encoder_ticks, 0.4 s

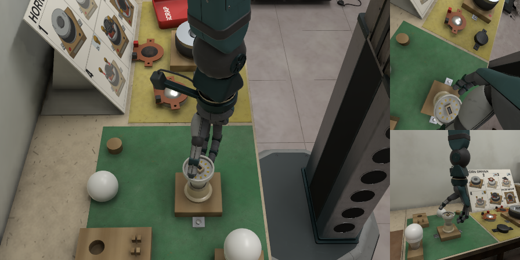R joints -45 79 105 -4 154, 337 275 103, 21 57 -80, -27 -75 -60, 82, tips 14 -2 124, 23 95 126, 4 95 125. Torso joints 963. Camera 347 722 736, 0 -64 -77, -100 0 0
1541,2944,3246,2000,3804,82,14,-2,124,23,95,126,4,95,125,963

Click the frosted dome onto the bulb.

1631,2952,3302,1785,3562,91,15,-6,125,22,100,126,4,99,125,963
